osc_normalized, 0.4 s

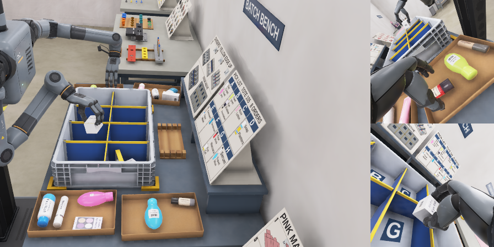R 387 -73 163, 27 -25 -93, 91 -24 33, 41, tips 16 17 124, 26 74 125, 6 75 124, -15 75 121. L 415 489 73, 0 0 -100, 5 100 0, 77, tips 17 0 124, 28 -93 125, 6 -94 125, -17 -93 121. Base. Camera 560 -1372 972, 14 84 -52, 99 -10 9

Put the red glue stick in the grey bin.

[0.000, 0.001, -0.136, 0.000, 0.000, 0.000, 0.46, 0.000, 0.000, 0.000, 0.000, 0.000, 0.000, 0.000, 0.000, 0.000, 0.000, 0.000, 0.000, 0.001, -0.005, -0.085, 0.000, 0.000, 0.000, -0.36, 0.001, -0.043, 0.000, -0.002, 0.043, 0.000, 0.000, 0.050, 0.000, 0.008, 0.057, 0.000, 0.000, 0.000, 0.000]
